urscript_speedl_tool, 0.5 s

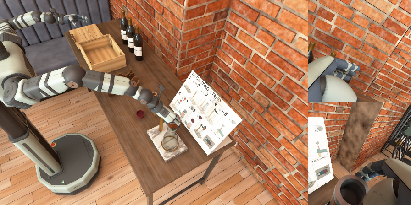R 101 821 559, 33 90 28, 70 -3 -72, 52, tips 13 6 105, 20 71 105, 5 71 105, -8 36 47. L -450 691 1198, 81 18 -56, -57 2 -82, 81, tips 13 10 103, 18 -89 104, 3 -89 105, -11 -90 102. Base. Camera 1112, 1 78 63, 100 -1 0

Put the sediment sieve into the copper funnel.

speedl(in_tool([-0.008, -0.001, 0.014, 0.00, 0.00, 0.00]), a=5) # right
rq_move(136) # right
set_thumb([0.000, 0.000, 0.000]) # right
set_index([0.000, 0.000, 0.000]) # right
set_middle([0.000, 0.000, 0.000]) # right
set_ring([0.000, 0.000, 0.000]) # right
speedl(in_tool([0.000, 0.000, 0.000, 0.00, 0.00, 0.00]), a=5) # left
rq_move(0) # left
set_thumb([0.000, 0.000, 0.000]) # left
set_index([0.000, 0.000, 0.000]) # left
set_middle([0.000, 0.000, 0.000]) # left
set_ring([0.000, 0.000, 0.000]) # left
set_base([0.000, 0.000, 0.000])
